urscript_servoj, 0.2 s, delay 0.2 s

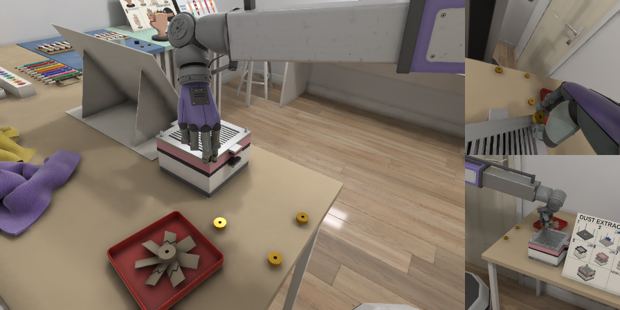R joints -5 81 240 28 -105 -129, 669 126 879, 0 0 -100, -71 70 0, 21, tips 15 28 122, 24 65 123, 6 64 123, -9 31 78, -18 32 70. Torso joints 695. Base. Camera 391 517 1216, 40 -71 -58, -85 -52 5
servoj([-0.0797, 1.4109, 0.240, 0.4951, -1.8358, -2.2537])
rq_move(197)
set_thumb([0.015, 0.028, 0.122])
set_index([0.024, 0.065, 0.123])
set_middle([0.006, 0.064, 0.123])
set_ring([-0.009, 0.031, 0.078])
set_little([-0.018, 0.032, 0.070])
set_torso([0.695])
set_base([0.000, 0.000, 0.0000])

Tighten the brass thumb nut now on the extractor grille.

servoj([-0.0779, 1.4105, 0.239, 0.4991, -1.8304, -2.2433])
rq_move(245)
set_thumb([0.016, 0.040, 0.119])
set_index([0.023, 0.061, 0.122])
set_middle([0.006, 0.057, 0.121])
set_ring([-0.009, 0.030, 0.074])
set_little([-0.016, 0.031, 0.066])
set_base([0.000, 0.000, -0.0001])
